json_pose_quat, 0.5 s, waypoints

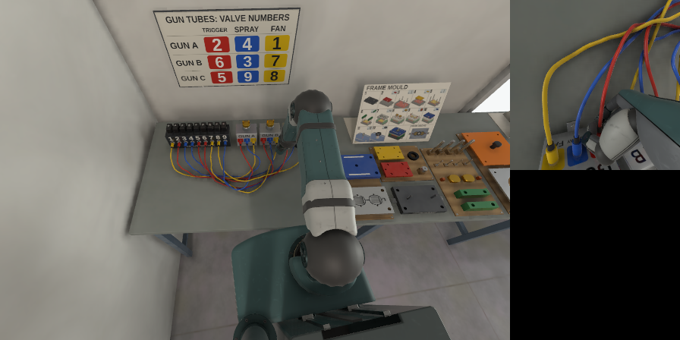R 673 -130 37, 67 -56 -49, -5 62 -78, 0, tips 24 43 103, 20 50 104, 6 45 62. Base. Head -10 59. Camera 3 160 948, 51 -9 -86, -17 -98 0
{"arm": {"position": [0.673, -0.130, 0.037], "rotation": [0.312, -0.177, 0.844, -0.398], "gripper": 0.000, "thumb": [0.024, 0.043, 0.103], "index": [0.020, 0.050, 0.104], "middle": [0.006, 0.045, 0.062]}, "base": [0.000, 0.000, 0.000], "head": [-0.174, 1.030]}

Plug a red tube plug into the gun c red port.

{"arm": {"position": [0.688, -0.134, 0.045], "rotation": [0.313, -0.172, 0.845, -0.398], "thumb": [0.021, 0.058, 0.094], "index": [0.023, 0.035, 0.096]}, "head": [-0.178, 1.030]}
